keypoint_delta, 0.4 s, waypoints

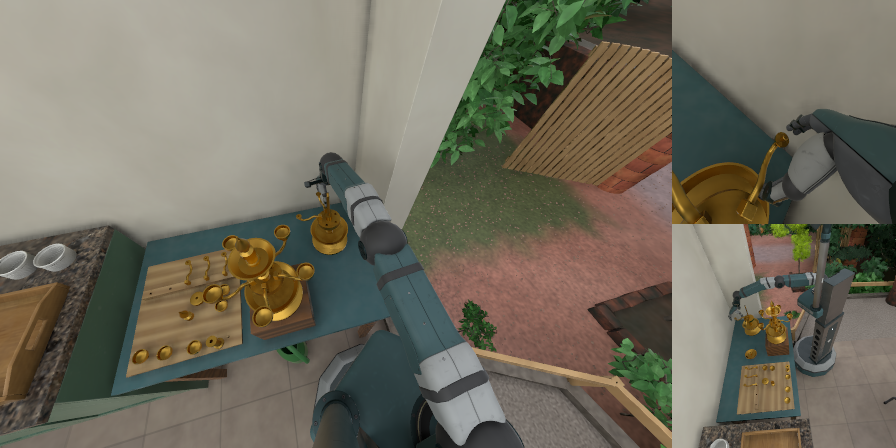R -52 719 612, 4 97 -24, -27 24 93, 96, tips 14 5 124, 22 114 120, 4 121 122. Base. Head 40 56. Camera 895, 0 83 56, 100 0 0

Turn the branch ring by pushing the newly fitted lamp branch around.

R460500475510501504498499500t503500501i500500500m500499500 B500500500
